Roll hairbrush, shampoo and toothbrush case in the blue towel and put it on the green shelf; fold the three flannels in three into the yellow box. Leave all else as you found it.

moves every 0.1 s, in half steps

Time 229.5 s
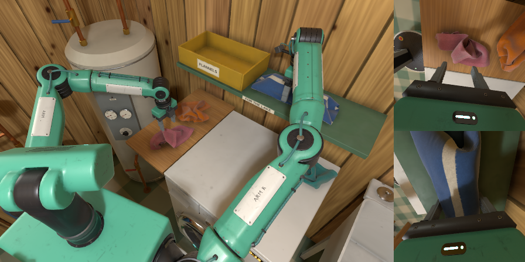C549 R584645418500600500566500575091e558616333 L459696429500600500566500575061e368619415

hold
hold
R497498497500500500511
hold
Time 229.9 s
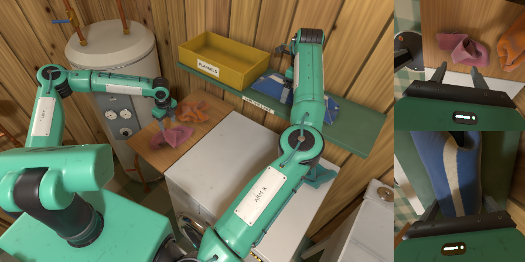C549 R585645418500600500566500575102e558616333 L459696429500600500566500575061e368619415

R497498497500500500508
hold
hold
hold
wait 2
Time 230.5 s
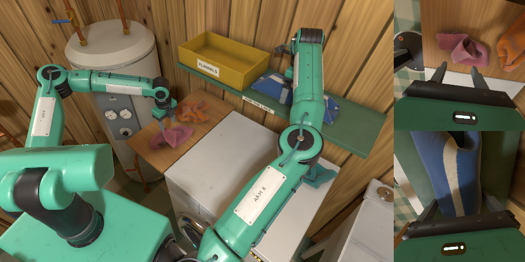C549 R584645418499600500566500575110e558616333 L459696429500600500566500575061e368619415

R497480495
R497460495
R495442496500500497500
R494432495
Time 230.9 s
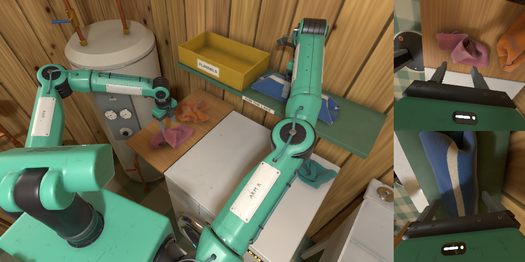C549 R585636418500600500566500575110e553613336 L459696429500600500566500575061e368619415

R489428488
R485432480
R480450471
R474470463
